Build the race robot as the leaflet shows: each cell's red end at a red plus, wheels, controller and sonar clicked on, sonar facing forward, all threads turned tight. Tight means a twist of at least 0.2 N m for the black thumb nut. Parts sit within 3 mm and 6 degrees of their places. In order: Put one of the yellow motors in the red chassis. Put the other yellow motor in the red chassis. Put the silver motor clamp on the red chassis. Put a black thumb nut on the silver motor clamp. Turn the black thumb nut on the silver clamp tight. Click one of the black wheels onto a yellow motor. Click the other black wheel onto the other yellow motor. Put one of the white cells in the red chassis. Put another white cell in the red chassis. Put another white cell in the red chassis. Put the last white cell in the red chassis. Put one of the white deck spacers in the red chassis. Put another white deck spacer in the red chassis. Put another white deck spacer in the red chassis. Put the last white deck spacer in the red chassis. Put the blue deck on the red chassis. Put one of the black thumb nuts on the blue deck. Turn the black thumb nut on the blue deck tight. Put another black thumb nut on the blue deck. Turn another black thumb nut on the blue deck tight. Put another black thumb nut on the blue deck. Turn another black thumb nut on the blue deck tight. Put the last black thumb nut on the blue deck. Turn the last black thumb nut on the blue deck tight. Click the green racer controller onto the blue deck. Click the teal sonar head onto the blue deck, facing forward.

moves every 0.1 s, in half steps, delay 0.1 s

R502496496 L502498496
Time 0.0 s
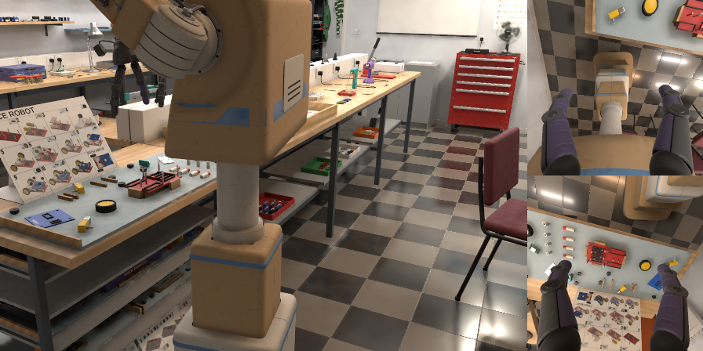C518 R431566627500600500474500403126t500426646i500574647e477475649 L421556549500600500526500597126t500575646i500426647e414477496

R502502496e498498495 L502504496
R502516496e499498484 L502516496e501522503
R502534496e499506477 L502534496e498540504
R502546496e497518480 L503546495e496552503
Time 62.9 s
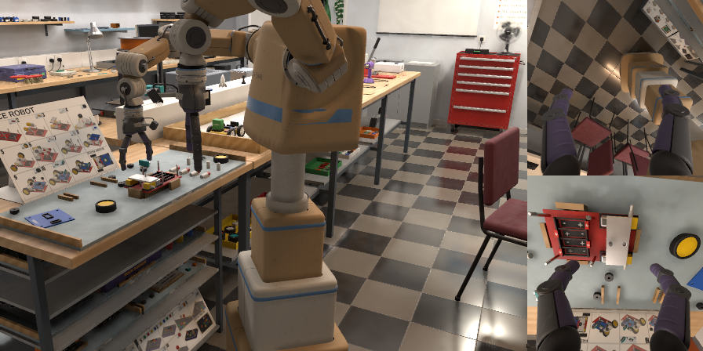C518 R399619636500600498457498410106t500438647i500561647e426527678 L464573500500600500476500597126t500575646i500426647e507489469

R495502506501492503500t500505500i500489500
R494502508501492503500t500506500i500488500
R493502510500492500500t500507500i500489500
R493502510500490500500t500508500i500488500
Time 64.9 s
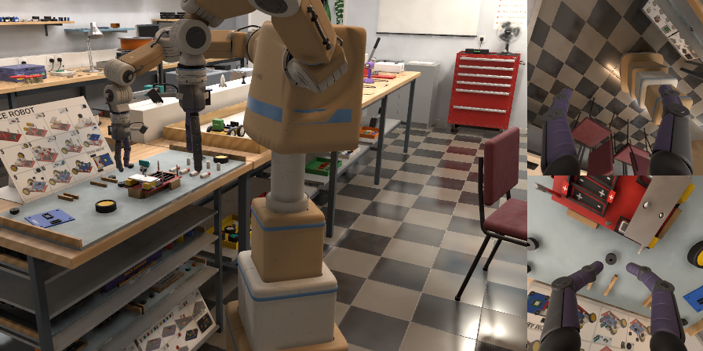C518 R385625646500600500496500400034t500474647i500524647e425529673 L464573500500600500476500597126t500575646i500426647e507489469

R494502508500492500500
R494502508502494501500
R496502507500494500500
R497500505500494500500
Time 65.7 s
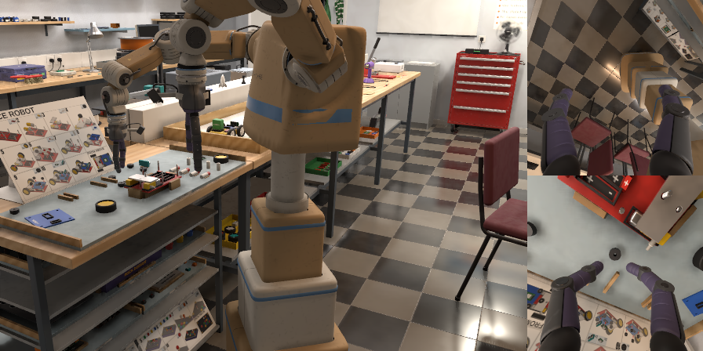C518 R382627648500600499505499400034t500474647i500524647e425531671 L464573500500600500476500597126t500575646i500426647e507489469

hold
hold
hold
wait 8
R504520500
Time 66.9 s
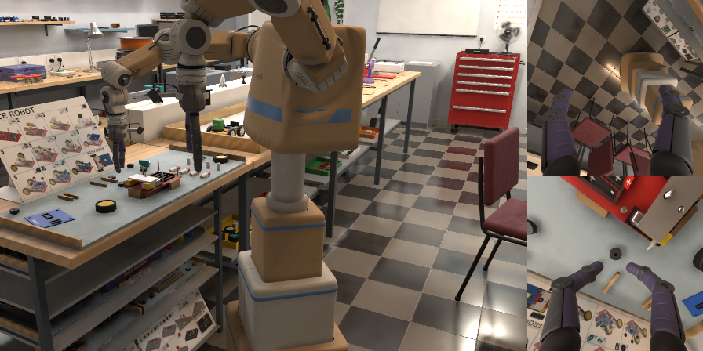C518 R381627648500600500506500400034t500474647i500524647e425531671 L464573500500600500476500597126t500575646i500426647e507489469

R505544498
R505552498502500501500
R503544499
R502536501
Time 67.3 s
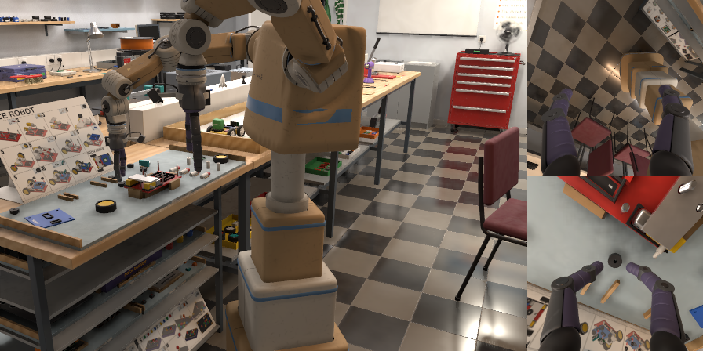C518 R382636648500600500506500400034t500474647i500524647e425536668 L464573500500600500476500597126t500575646i500426647e507489469

R504530500
R504516502
R504504502
hold
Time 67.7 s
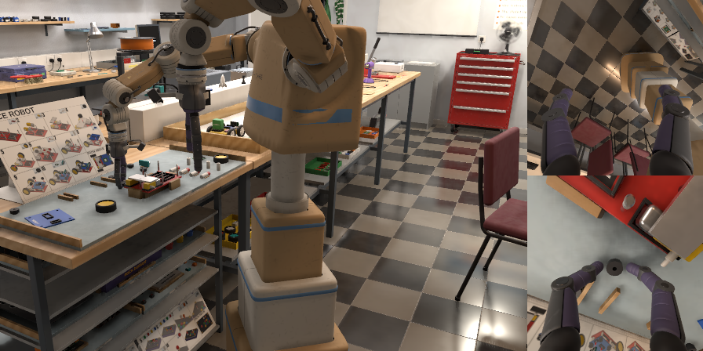C518 R382641648500600500506500400034t500474646i500524647e425541665 L464573500500600500476500597126t500575646i500426647e507489469

Ri500501500
Rt500506499i500495500
hold
hold
Rt500505500i500495500
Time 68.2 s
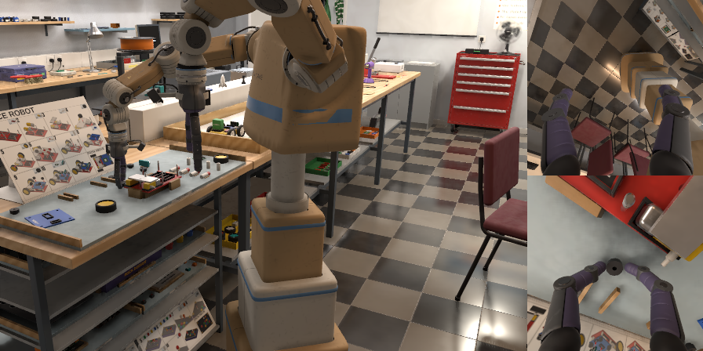C518 R382641647500600500506500400026t500479646i500521647e425541665 L464573500500600500476500597126t500575646i500426647e507489469

Ri500495500
Rt500504500i500495500
Rt500502499i500496499
Rt500506497i500488496
Rt500511495i500481492
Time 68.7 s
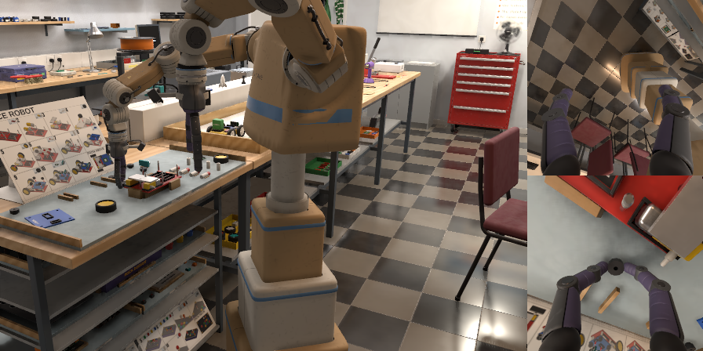C518 R382641647500600500506500400021t500482646i500520647e425541665 L464573500500600500476500597126t500575646i500426647e507489469

Rt500512495i500481492
R504494502t500512496
R504474502i500482493
R504450500500498500500
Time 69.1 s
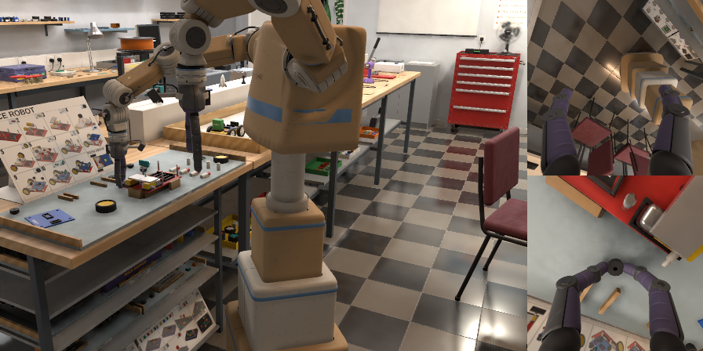C518 R382641648500600500506500400018t500483645i500518646e425541666 L464573500500600500476500597126t500575646i500426647e507489469

R509432500500484500500t500512495
R514426498500468500500
R520426497500448500500
R525430495500434500500
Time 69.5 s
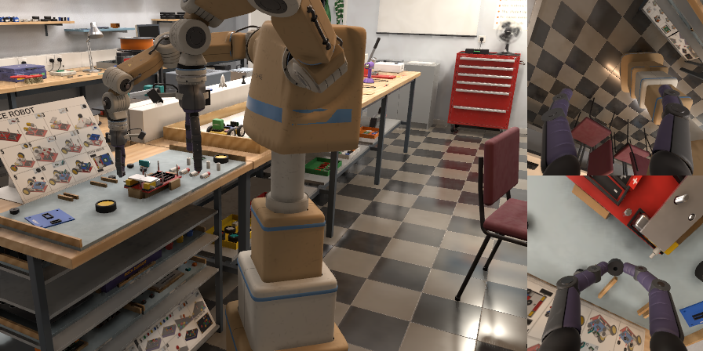C518 R383629647499600500517500401018t500483645i500518646e425532671 L464573500500600500476500597126t500575646i500426647e507489469

R528448494499426497500
R525468495499426497500
R522484498501426498500e502490505
R517490498500426500500
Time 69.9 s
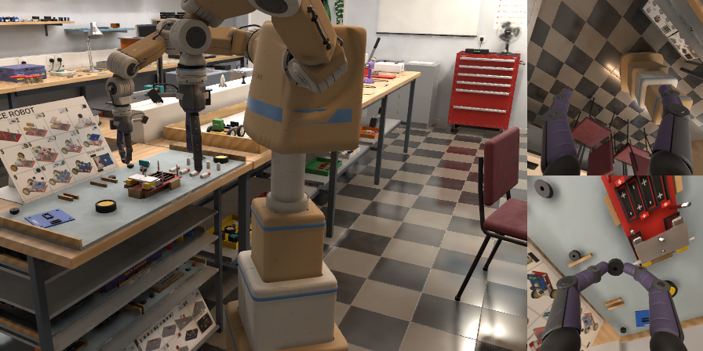C518 R387619646500600500561500421018t500483645i500518646e426522676 L464573500500600500476500597126t500575646i500426647e507489469

R515492497500426500500e501500503
R515492497500426500500e500496500
R517494498501424498500e500496500
R515494497500424500500
